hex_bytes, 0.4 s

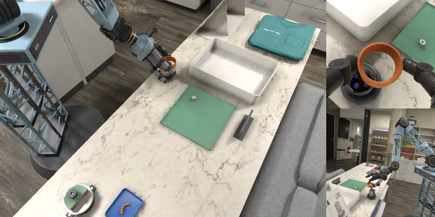R 4 684 771, 77 64 -4, 1 -7 -100, 61, tips 0 -44 176, 30 100 174, 0 41 178, -30 100 174. Camera 808, -2 80 59, 100 2 0

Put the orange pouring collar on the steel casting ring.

78D6C47B786180B79EB19800800800800800800800800800800800800
